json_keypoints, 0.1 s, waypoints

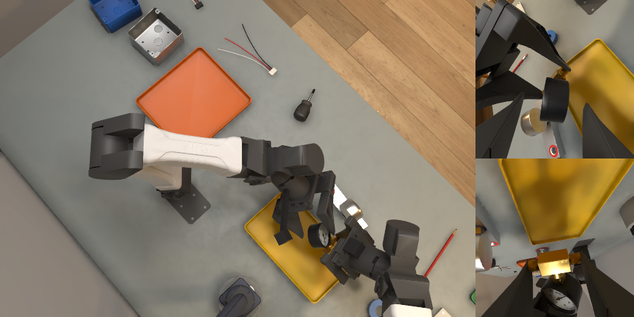R 218 -55 901, -19 70 -68, -98 -20 6, 59. L 210 -2 941, 10 -76 -65, -59 48 -65, 73. Camera 40 53 1970, 15 16 -98, 74 -68 0
{"right": {"points": [240.0, -139.9, 983.5, 256.3, -47.2, 899.2, 178.9, -63.4, 903.6]}, "left": {"points": [197.6, 88.5, 1018.6, 182.7, 20.1, 910.5, 237.6, -24.5, 971.5]}}

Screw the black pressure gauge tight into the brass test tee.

{"right": {"points": [240.0, -140.1, 983.5, 251.7, -48.1, 899.7, 183.5, -62.5, 903.5]}, "left": {"points": [197.6, 88.2, 1019.0, 199.2, 6.8, 928.9, 221.0, -11.1, 953.1]}}
